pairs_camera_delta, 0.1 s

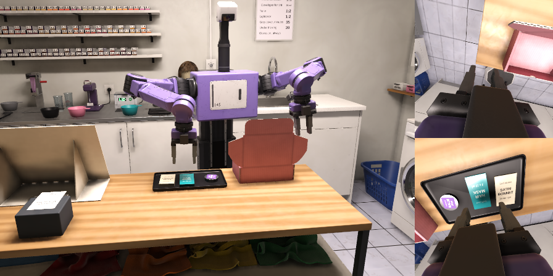R -90 86 1255, -1 96 28, -100 1 -7, 67. L 395 -28 1324, 13 95 29, -98 16 -7, 38. Base. Camera 1384, -1 -96 -28

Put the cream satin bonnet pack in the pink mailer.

R: position x=-63 y=+12 z=-11 rotation rx=+0.3 ry=+1.6 rz=-0.8 | L: position x=+1 y=+1 z=+0 rotation rx=+0.0 ry=+0.0 rz=-0.1 | base forward=+0 left=+0 turn_left=+0.0
